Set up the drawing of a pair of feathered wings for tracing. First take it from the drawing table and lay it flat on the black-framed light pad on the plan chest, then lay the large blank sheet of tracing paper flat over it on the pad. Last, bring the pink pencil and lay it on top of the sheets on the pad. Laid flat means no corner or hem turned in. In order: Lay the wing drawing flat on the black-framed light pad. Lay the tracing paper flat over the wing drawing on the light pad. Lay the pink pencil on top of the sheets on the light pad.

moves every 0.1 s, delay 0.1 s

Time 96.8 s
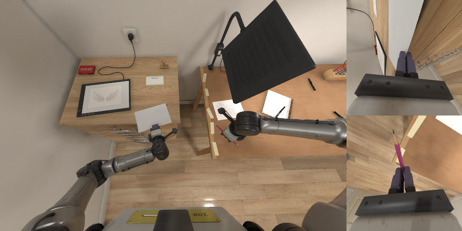C569 R564647275500600500576500565007e635569249 L470670294475551582515586451002e404649229

L500479502492500497500
L499471504488500496500e500494515
L497463508485500495500
L495457515485500495500
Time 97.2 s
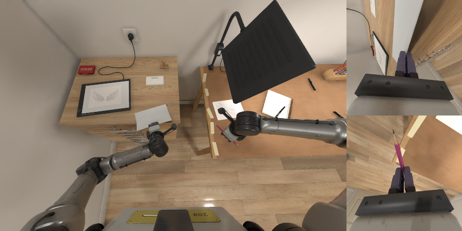C569 R564647275500600500576500565007e635569249 L469659295478565573519576438002e404647235

L494455520486500496500
L492455524487500496500
L487458527488500496500
L479462529488500496500e498479531
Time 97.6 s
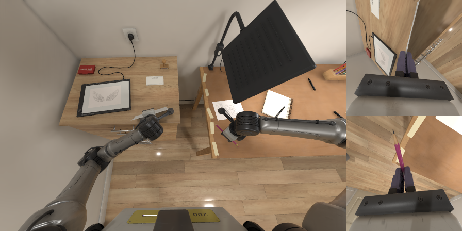C569 R564647275500600500576500565007e635569249 L466640305482579559523561424002e408641248

L469471529492501498500e482476523
L459482529498502500500e468478508
L452492526503502501500
L450499524504502501500
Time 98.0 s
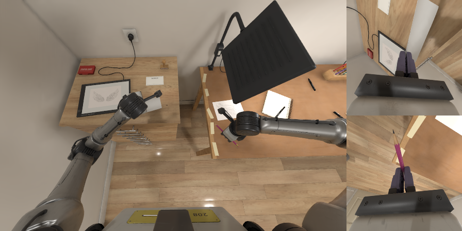C569 R564647275500600500576500565007e635569249 L450631317485582555522557421002e397632252

L449502523504503501500
L449502523504503501500
L449501523504503501500
L449502523504503501500
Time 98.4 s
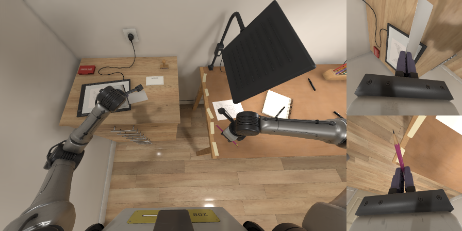C569 R564647275500600500576500565007e635569249 L428632327486579560518561423002e382626246

L449502523504503501500
L449502523504503501500
L449502523504503501500
L449502522504502501500
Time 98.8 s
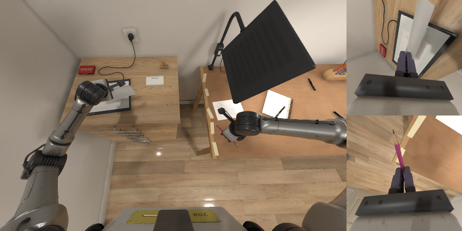C569 R564647275500600500576500565007e635569249 L407633338488575565514566426002e372620240

L451502521504502501500
L454502520504503501500
L462501517
L471501513502501500500
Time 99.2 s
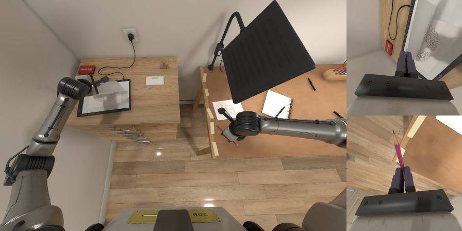C569 R564647275500600500576500565007e636569249 L387633346490572569511569429002e367615238

L483500508502501500500
L493500503
hold
hold
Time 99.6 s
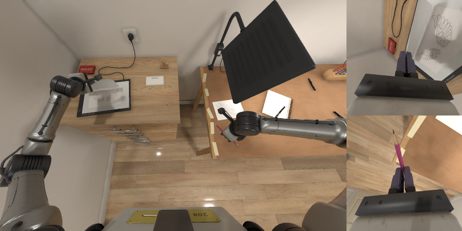C569 R564647275500600500576500565007e635569249 L383633348490571570511571430002e367614238

hold
hold
hold
L500509500
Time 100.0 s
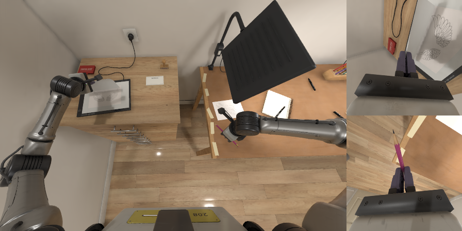C569 R564647275500600500576500565007e635569249 L383633348490571570511571430002e367614238

L500518500500500501500
L501526496
L502528491
L503528482e500512482
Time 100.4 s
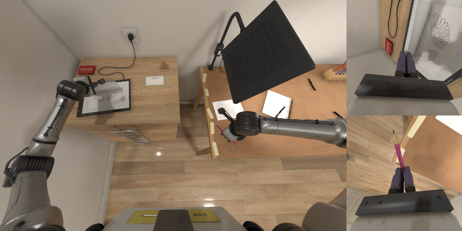C569 R564647275500600500576500565007e635569249 L383643347490571570510571430002e367617235

L504527475
L504529473501500500500
L503530476503500501500
L503530482503500501500
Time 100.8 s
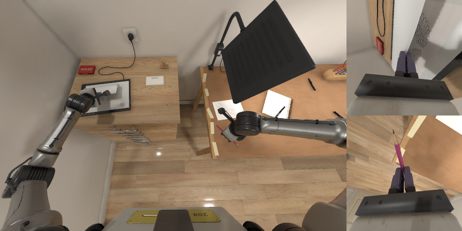C569 R564647275500600500576500565007e635569249 L385655336489569571510572432002e366622225

L502528487503500500500
L501523491503500500500
L501518493503500501512
L501510496
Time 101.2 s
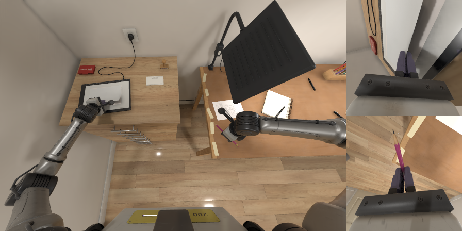C569 R564647275500600500576500565007e635569249 L385665332489566574509575435002e368626219

hold
L499500501
hold
hold
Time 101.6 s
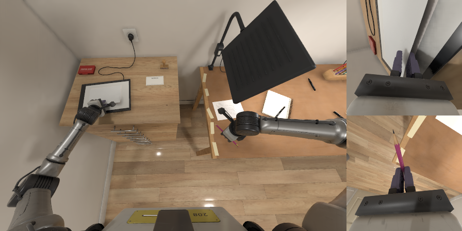C569 R564647275500600500576500565007e635569249 L385666332489566575509576435014e368626219

hold
L502499491
L503498481
L504495473
L505489471
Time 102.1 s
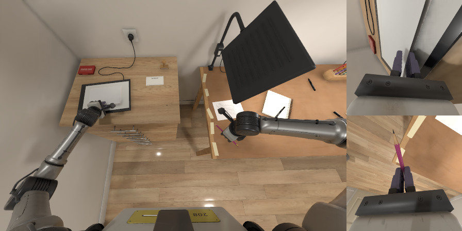C569 R564647275500600500576500565007e635570249 L386666326489566575509575435014e366625213

L507477471
L511470472499500500505
L526475477497501499500
L541485483496502499511
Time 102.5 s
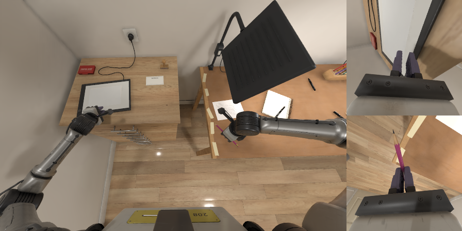C569 R564647275500600500576500565007e636569249 L390656314489566574509575434014e361619206

L551493488495502499500e515520509
L553496490495502499517e521526514
L553498490494502499500
L552498491494502500507
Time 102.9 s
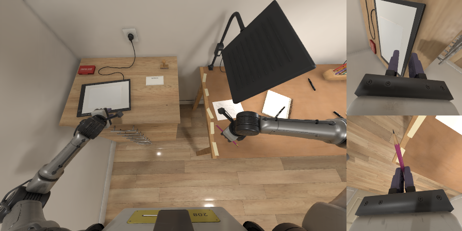C569 R564647275500600500576500565007e635569249 L411652308492572569508570429031e368628212

L552498491495502500500
L553499490495502499506
L552499490494502499500
L552498490494502499507
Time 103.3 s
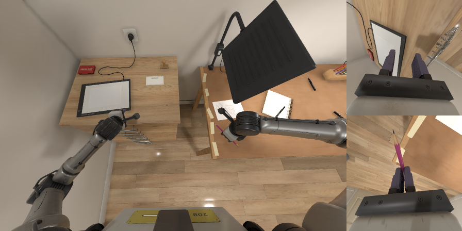C569 R564647275500600500576500565007e635569249 L433652304494577564506564423043e381638221

L552498491495502499500
L553498490495502499506
L553498490494502499500
L553498490494502499506
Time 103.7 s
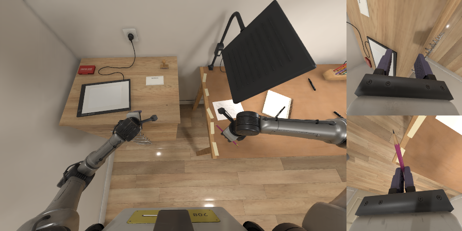C569 R564647275500600500576500565007e635569249 L455651300496582557505558418056e399646230

L552499491495502500500e548513517
L551499490495502500505
L548498490495501499500
L543498492495501499503
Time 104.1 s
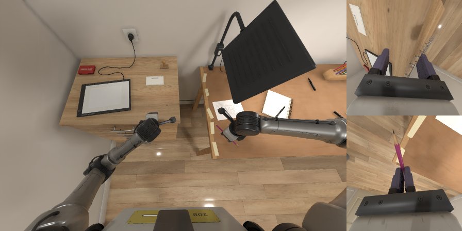C569 R564647275500600500576500565007e635569249 L477650295498586551503551414067e418650237

L533499494
L522499496498501500500
L511500497498501500500
hold
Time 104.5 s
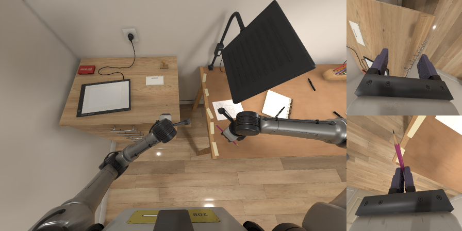C569 R564647275500600500576500565007e635569249 L490650293499588547502547412070e428651239

L500500500
hold
hold
B499507505
B499518513
